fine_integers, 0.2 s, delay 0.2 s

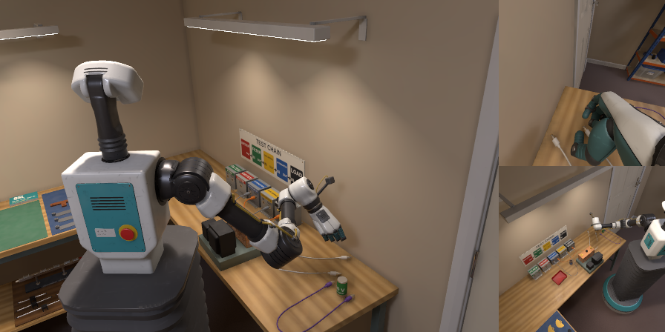R 336 -609 152, 34 -33 -88, -87 -46 -16, 14, tips 17 27 107, 17 67 108, 6 43 74, -10 40 66, -21 40 59. Base. Camera -889 -427 997, 91 9 -41, 7 -100 -6
33564,-60874,15157,24947,-15662,7266,1370,1737,2670,10676,1726,6731,10810,637,4349,7439,-998,3994,6611,-2115,3952,5902,0,0,0

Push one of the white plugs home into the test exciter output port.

33530,-60880,15175,24939,-15659,7240,1386,1738,2648,10686,1726,6735,10805,635,4353,7416,-1005,4038,6581,-2155,3961,5863,-1138,-737,-78
